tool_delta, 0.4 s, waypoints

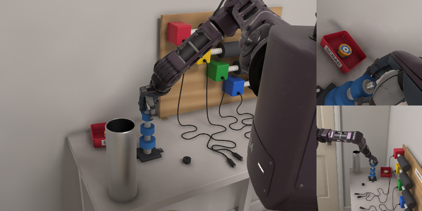R -24 481 903, 0 100 0, -50 0 87, 31, tips 12 17 105, 20 61 105, 5 60 105, -9 36 47, -19 35 43. Base. Camera 642, 1 45 90, 100 -2 0

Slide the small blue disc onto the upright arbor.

R500501500500500500486t500502499i500499499m500500500r500499500l500500500 B500500500
